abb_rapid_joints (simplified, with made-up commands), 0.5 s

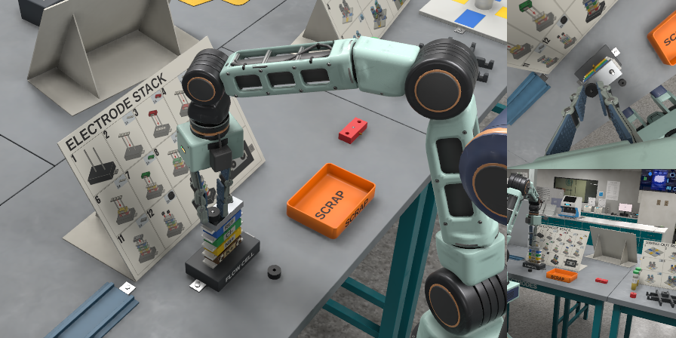R joints 24 16 42 95 -12 73 47, 481 80 166, 0 0 -100, -46 -89 0, 24. Torso joints 255. Base. Camera -180 880 1182, 43 -61 -67, -81 -59 1
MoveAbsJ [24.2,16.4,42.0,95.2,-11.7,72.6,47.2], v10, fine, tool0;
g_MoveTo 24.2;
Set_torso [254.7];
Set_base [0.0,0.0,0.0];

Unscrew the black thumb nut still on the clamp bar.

MoveAbsJ [32.9,19.5,54.1,95.2,-16.7,73.9,-12.1], v100, fine, tool0;
g_MoveTo 15.8;
Set_torso [255.5];
Set_base [0.0,0.1,0.0];
